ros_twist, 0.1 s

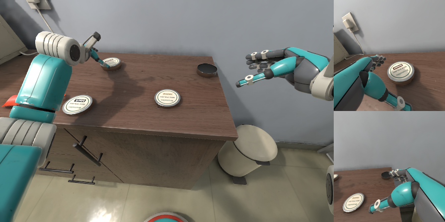R 359 -112 948, 43 74 -52, 89 -44 12, 63, tips 10 -8 81, 14 69 82, 3 70 83, -8 70 80, -19 69 68. L 555 265 857, 54 -35 -76, -70 -69 -18, 63, tips 9 19 75, 14 -81 75, 3 -81 76, -8 -81 73, -18 -76 62. Camera 152 7 1062, 66 6 -75, 9 -100 0

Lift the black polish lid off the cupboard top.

right_twist: {linear: {x: 0.000, y: 0.000, z: 0.000}, angular: {x: 0.00, y: 0.00, z: 0.00}}
right_gripper: {position: 0.063}
right_thumb: {thumb_x: 0.000, thumb_y: 0.000, thumb_z: 0.000}
right_index: {index_x: 0.000, index_y: 0.000, index_z: 0.000}
right_middle: {middle_x: 0.000, middle_y: 0.000, middle_z: 0.000}
right_ring: {ring_x: 0.000, ring_y: 0.000, ring_z: 0.000}
right_little: {little_x: 0.000, little_y: 0.000, little_z: 0.000}
left_twist: {linear: {x: -0.163, y: 0.005, z: 0.000}, angular: {x: 0.01, y: 0.08, z: -0.71}}
left_gripper: {position: 0.063}
left_thumb: {thumb_x: 0.012, thumb_y: 0.006, thumb_z: -0.002}
left_index: {index_x: 0.000, index_y: 0.000, index_z: 0.000}
left_middle: {middle_x: 0.000, middle_y: 0.000, middle_z: 0.000}
left_ring: {ring_x: 0.000, ring_y: 0.000, ring_z: 0.000}
left_little: {little_x: -0.008, little_y: -0.015, little_z: -0.015}
